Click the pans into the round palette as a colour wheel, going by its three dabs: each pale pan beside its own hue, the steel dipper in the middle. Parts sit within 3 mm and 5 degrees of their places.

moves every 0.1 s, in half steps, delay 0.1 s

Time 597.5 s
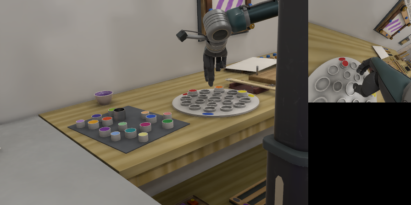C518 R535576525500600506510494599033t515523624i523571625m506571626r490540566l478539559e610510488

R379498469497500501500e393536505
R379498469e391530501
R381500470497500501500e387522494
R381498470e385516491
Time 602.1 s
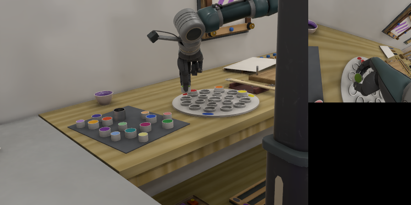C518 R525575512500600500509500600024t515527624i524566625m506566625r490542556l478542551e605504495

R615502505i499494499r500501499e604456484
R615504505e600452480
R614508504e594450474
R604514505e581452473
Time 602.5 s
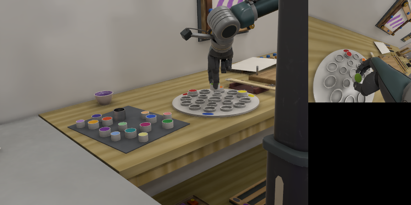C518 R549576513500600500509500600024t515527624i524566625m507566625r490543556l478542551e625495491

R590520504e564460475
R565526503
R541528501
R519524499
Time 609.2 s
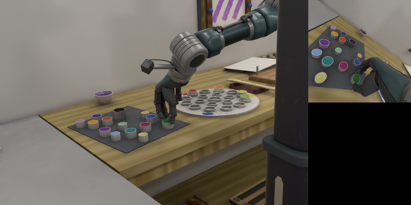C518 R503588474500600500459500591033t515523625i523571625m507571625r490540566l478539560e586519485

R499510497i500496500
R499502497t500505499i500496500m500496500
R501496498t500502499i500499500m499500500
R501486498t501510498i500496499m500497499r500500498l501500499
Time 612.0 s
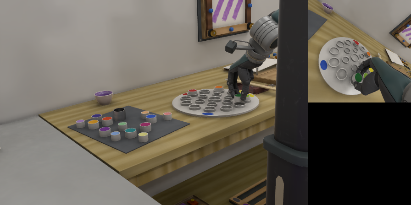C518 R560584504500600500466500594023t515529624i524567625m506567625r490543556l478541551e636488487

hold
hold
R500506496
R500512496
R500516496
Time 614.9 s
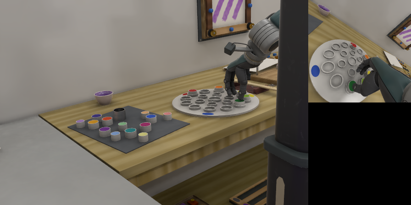C518 R559584510497600506467494594035t517522625i524572625m506571626r490540566l479539559e635489487

R456460472503500499500t498501499
R433466456e465522517
R413476447498500499500e444540521
R404486442e429552519
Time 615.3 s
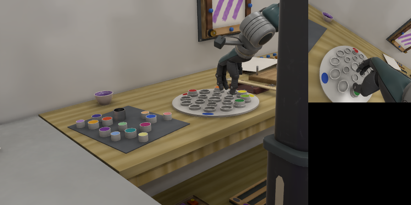C518 R547577503498600506467493594033t515523624i524571625m506571626r490540566l479539560e629493490

R401492440498500499500e421560512
R402496438498500499500e415562506
R404498439498500499500e411560501
R404500439498500499500e407556497
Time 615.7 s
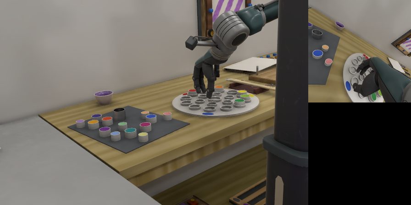C518 R528576492498600505467495594033t515523624i524571625m506571626r490540566l479539560e612506491

R401500440497500498500e401552491
R401498440e400546485
R403498441498500499500e399542478
R403500441497500501500e400538474
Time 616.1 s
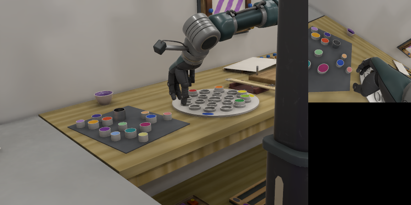C518 R508576480499600503467497594033t515523624i524571625m506571626r490540566l479539560e591515488

R403502441e400534469
R403506441498500499500e399528462
R406510443498500499500e404522458
R415516448497500498500e414516457
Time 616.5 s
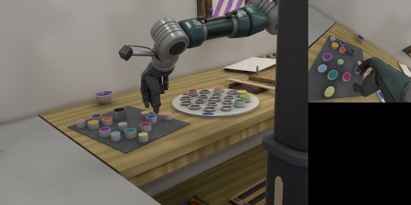C518 R489577469500600502467498594033t515523624i524571625m506571626r490540566l479539560e571521481

R432520458e433512463
R451526469e453508470
R472526481499500502500
R487522490
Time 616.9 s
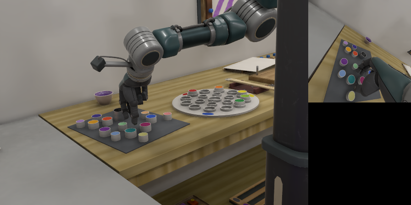C518 R478582462500600500467500594033t515523624i524571625m506571626r490540566l479539560e560523474

R498516496
hold
R501504498
hold
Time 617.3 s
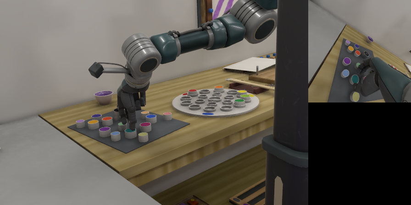C518 R478584462500600500467500594033t515523624i524571625m506571626r490540566l479539560e560524473

hold
hold
R499508497
R499518497
R499524497
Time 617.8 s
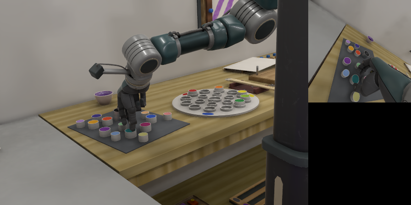C518 R478586462500600500467500594033t515523624i524571625m506571626r490540566l479539560e560524473

R501522498t500503500i500498500m500497500
R501516498t500505500i500496500m500494500
Ri500495500
R498502499t500504500i500495500m500496500
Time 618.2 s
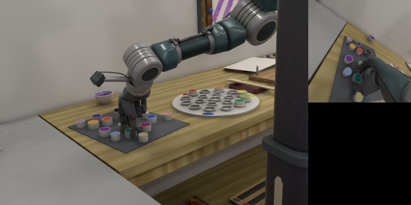C518 R478589462500600500467500594027t515526625i524568625m506567626r490540566l479539560e560525472

R498498499t500504499i499499500m500497499
R499488497t501512497i499496499m500494498r500500497l500500498
R501474498t502521494i498493498m500491496
R510458503t502522493i499491497m500490495r500500497l500500497e508490521
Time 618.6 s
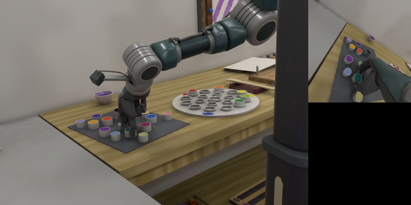C518 R478587462500600500467500594024t516527624i524567625m506566626r490540564l479539558e561525472

R523448511t501522493i499489497m500488495r500500497l501500497e521486531
R552450526r500500497e547484542
R576458537r500500497l501501498e574484548
R594472546r500500497l500500498e592482549
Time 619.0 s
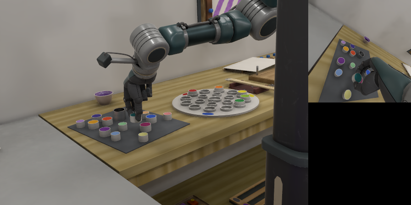C518 R486578467500600500467500594023t515528624i524566625m507566625r490540561l479540555e569522480

R597484548e598478543
R597492548r500501497l500500498e602472536
R596496547e603468530
R596500547e603462526
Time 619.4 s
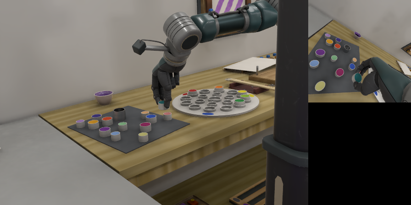C518 R506575476499600500467500594023t515528624i524566625m507566625r491541558l479540553e589516487

R597502548t502521493r499501499l500501498e603458521
R597502548e602452516
R596502547e601446510
R595504548r500501499l500501499e597442504
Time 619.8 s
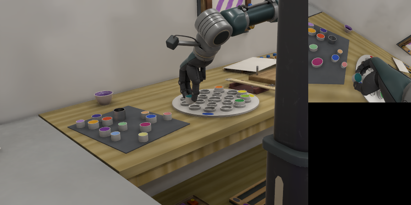C518 R523575485500600500467500594023t515528624i524566625m507566625r490541557l478541551e605510490

R593508547501500498500e592442498
R588514544e581446492
R577520538e567454488
R558526527e546468490
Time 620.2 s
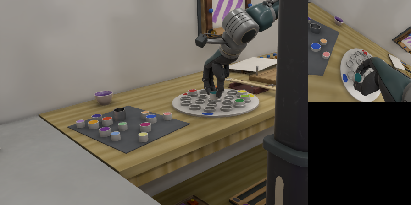C518 R542577495500600500467500594023t515528624i524566625m507566625r490542556l478542551e623499490

R538528518
R518526508
R506520501
R499512497
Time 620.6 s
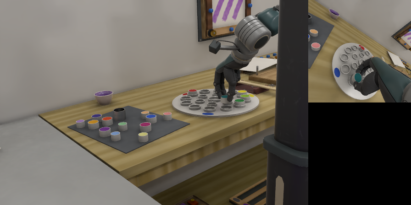C518 R549583498500600500467500594023t515528624i524566625m507566625r490542556l478542551e629495488

R499506497
hold
hold
hold
R499504497
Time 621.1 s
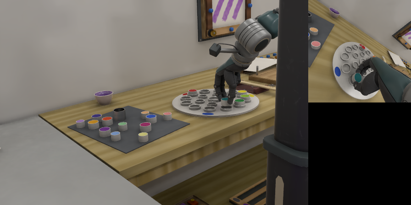C518 R549584498500600500467500594023t515528624i524566625m507566625r490542556l478542551e629496488

R499512497
R499516497
R499516497t502516496i498492498m499491497r500501500
R499510497t501505499i499497499m500497499
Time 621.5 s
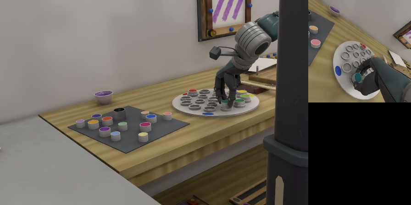C518 R549587498500600500467500594023t516528624i524566625m506566625r490542556l478542551e628497487

R499508497t500499500i500501500m500501500r500499500
Ri501501500m501502500r500499500
Rt500499500i500502500m500502500
R499498497t500498500i500503500m500503500
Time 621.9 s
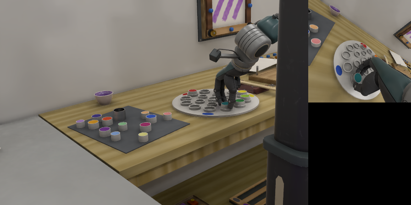C518 R549587498500600500467500594027t516526624i525568625m507567625r490542556l478542551e628498487

R501492498t500497500i500504500m500504500
R499482502503500502500m500504500
R496474507505500503500i500501500r500498502l500500503
R492478518511500504500m500501500r500499506l500499503
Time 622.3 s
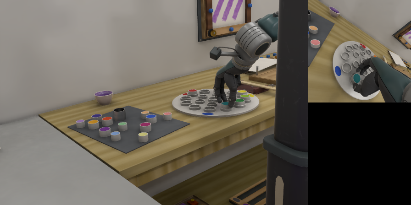C518 R549585499499600501467498594034t516523624i525572625m507572625r490541557l478542551e629496487

R488490532514500504500i499500500r500499506l501498506
R492510525510500503500t499499500l500499503e493504505
R496524511r500500502l501498504e491506504
R502532501r500500502l501499503
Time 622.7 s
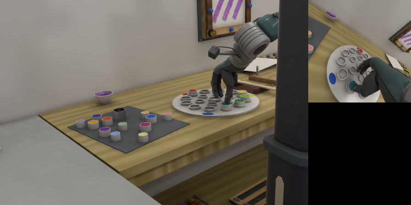C518 R547584504496600507467492594035t514521624i524572625m507572625r490540563l478540556e628497488

R506542501t501501500r500500502l501499503
R508542502r500500502
R507540504t502500502r500500502l500500501
Rt502498503
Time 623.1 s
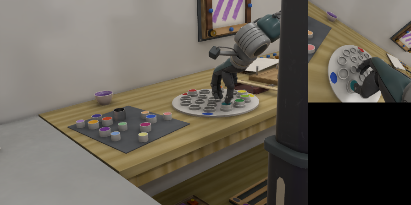C518 R547585503496600506466493594033t514524622i524572625m507572625r490540565l479539559e628496488

Rt502498503
Rt503498503
R507528504
R508506502
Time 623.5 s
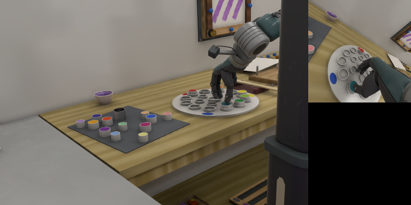C518 R547584504497600505466494594034t515523624i524572625m507572625r490540566l479539559e628496489

R497486501t501499501i500499500m500499500
R479468497507500500500t499500500
R449458491504498500500t498501499e474504517
R422464487501496498500
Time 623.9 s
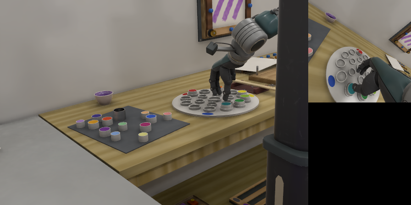C518 R544580504497600507466493594034t516522625i524571625m507571625r490540566l479539559e626496490

R399476487498496499500
R384486488e408540523
R380492488498498499500e397538521
R378494487498498499500e391536515
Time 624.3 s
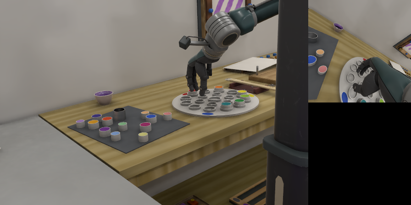C518 R522577502498600505464494593033t515523624i524571625m507571625r490540566l479539559e608504494

R378496487498496499500e391532508
R377498484498496499500e388528502
R376498486e386522496
R378498487498498499500e385516491
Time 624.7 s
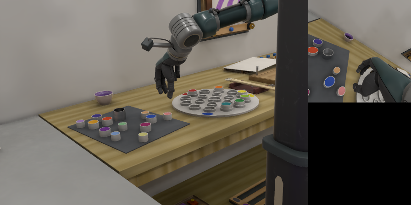C518 R497576500499600504462496593033t515523624i524571625m507571625r490540566l479539559e586510495

R378500487498498499500e388510485
R379500485497498501500e387506480
R376500486497496501500e386500473
R378502487498496499500e386496466
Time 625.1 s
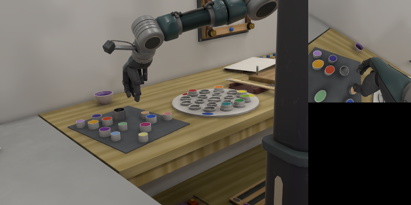C518 R473577498499600502461498592033t515523624i524571625m507571625r490540566l479539559e563511491

R385508486498496499500e390492459
R399514487498498499500e401490456
R423520490e422490459
R451528492499498502500
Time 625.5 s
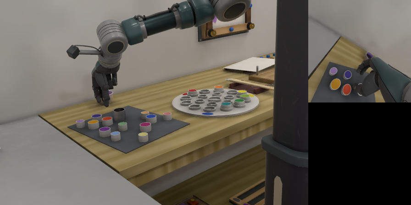C518 R454579496500600500459500591033t515523624i524571625m507571625r490540566l479539559e547510485

R477530496
R494526499
R500516500500500500500
R503508499
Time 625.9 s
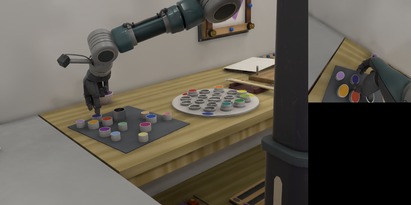C518 R449584495500600500458500591033t515523624i524571625m507571625r490540566l479539559e539510479

R501502498
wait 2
R501500498
R501502498
R502508501
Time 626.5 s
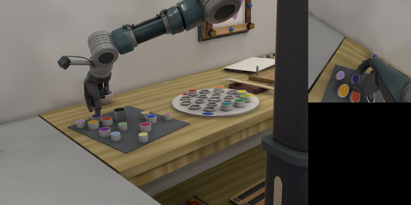C518 R449585495500600500458500591033t515523624i524571625m507571625r490540566l479539559e539510479

R502516501
R502522501
R501522498t500503500i500498500m500497500
R501516498t500505500i500495500m500495500
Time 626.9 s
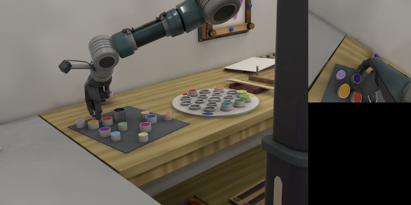C518 R450589496500600500458500591032t515523624i524570625m507571625r490540566l479539559e538511477

R501508498t500505500
Rt500505500i500495500m500495500
R501496498t501507498i500498499m500498499r500500499
R501486498t501515495i499494498m499494497r500500497l500500498
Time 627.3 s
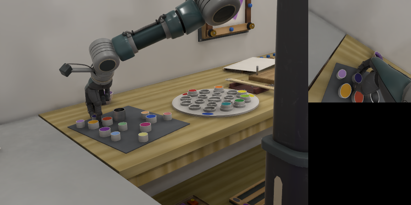C518 R450590496500600500458500591026t515526625i524567626m507567626r490540566l479539559e538511476

R501474498t502522493i499491497m499491496l501500497
R507456500t502520494r500500497
R521444500i499490497m500490496r500500497l501501497e529488538
R552446507r500500497e556492551
